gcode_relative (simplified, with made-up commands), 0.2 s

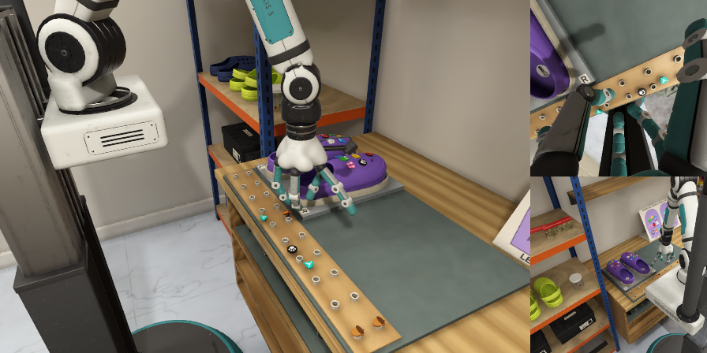R 406 -194 114, 1 0 -100, -98 -18 -1, 30, tips 0 -23 147, 112 -36 129, 13 18 147, -13 19 147, -113 -37 129. Base. Camera 84 -767 541, 34 80 -49, 91 -41 -5

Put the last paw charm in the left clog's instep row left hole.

G91 G1 X-27.4 Y-24.3 Z-19.3 A0.1 B0.0 C-12.1 S29.8
